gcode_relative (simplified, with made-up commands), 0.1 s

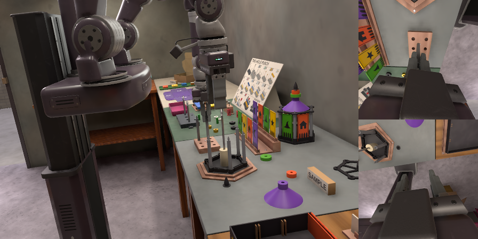R 333 -229 297, 0 0 -100, 14 -99 0, 52. L 335 202 131, 0 0 -100, -100 4 0, 10. Base. Camera 250 -988 475, -2 96 -27, 99 -1 -11

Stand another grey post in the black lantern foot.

T2 G91 G1 X-3.2 Y-21.9 Z1.0 A-0.1 B0.1 C-1.5 S0.0
